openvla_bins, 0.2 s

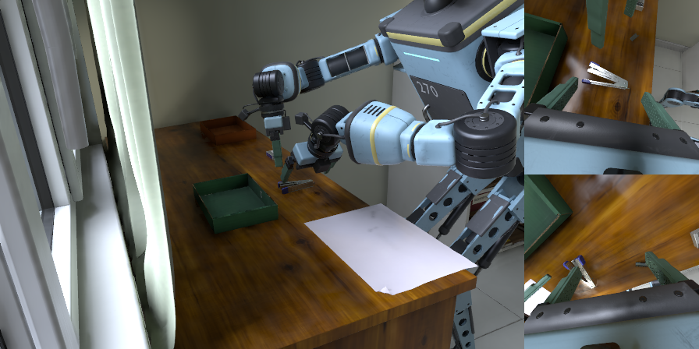R 47 -47 1243, 14 96 23, 3 -23 97, 110. L 112 -4 1130, -20 49 85, 93 -19 32, 110. Base. Camera 492, -6 -92 -38

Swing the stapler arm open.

131 138 108 144 98 127 255 128 128 128 128 128 128 255 128 128 128
